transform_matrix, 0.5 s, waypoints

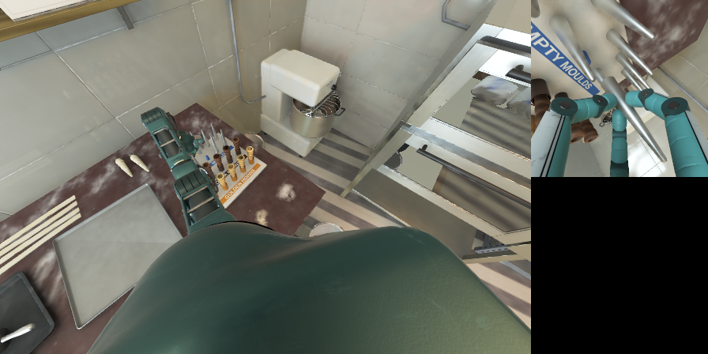R 696 -12 929, 51 -43 -74, 66 -36 66, 14, tips 0 -13 150, 15 9 151, -14 8 152. Base. Camera 89 -32 1534, 44 -24 -86, -48 -88 0
matrix: 0.553 0.659 0.510 0.696 0.827 -0.360 -0.431 -0.012 -0.100 0.661 -0.744 0.929; gripper: 0.014; thumb: 0.000 -0.013 0.150; index: 0.015 0.009 0.151; middle: -0.014 0.008 0.152
base: 0.000 0.000 0.000

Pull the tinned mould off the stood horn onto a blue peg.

matrix: 0.695 0.591 0.409 0.691 0.719 -0.566 -0.404 -0.020 -0.007 0.575 -0.818 0.899; gripper: 0.000; thumb: 0.000 -0.013 0.149; index: 0.009 0.005 0.148; middle: -0.007 0.004 0.148
